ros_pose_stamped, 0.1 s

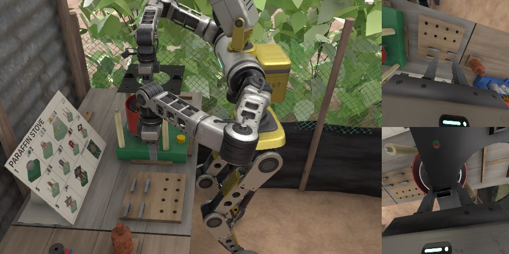R 374 -50 254, 0 1 -100, -20 -98 -1, 52. L 370 289 227, 0 0 -100, 18 98 0, 34. Base. Camera 363 1114 947, -10 -79 -60, -99 13 0
right_pose: {position: {x: 0.3736, y: -0.0497, z: 0.2539}, orientation: {x: -0.995, y: 0.099, z: 0.001, w: 0.006}}
right_gripper: {position: 0.0516}
left_pose: {position: {x: 0.3697, y: 0.2888, z: 0.2266}, orientation: {x: -0.090, y: -0.996, z: -0.002, w: 0.000}}
left_gripper: {position: 0.0342}
base: {forward: 0.0000, left: 0.0000, turn_left: 0.000}

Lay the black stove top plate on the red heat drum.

right_pose: {position: {x: 0.3925, y: -0.0010, z: 0.2561}, orientation: {x: -0.995, y: 0.099, z: -0.001, w: 0.001}}
right_gripper: {position: 0.0440}
left_pose: {position: {x: 0.3693, y: 0.2889, z: 0.2263}, orientation: {x: -0.090, y: -0.996, z: -0.002, w: 0.000}}
